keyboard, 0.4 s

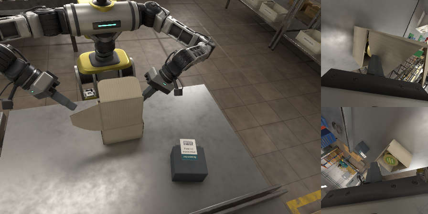R -215 490 411, 70 71 -4, -62 65 44, 0. L -2 568 544, -61 77 -19, -73 -64 -23, 0. Base. Camera 745, 9 75 66, 99 -12 0

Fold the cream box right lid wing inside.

R> d29 f39 s40 i13 q1 j5 z77 L> a7 s2
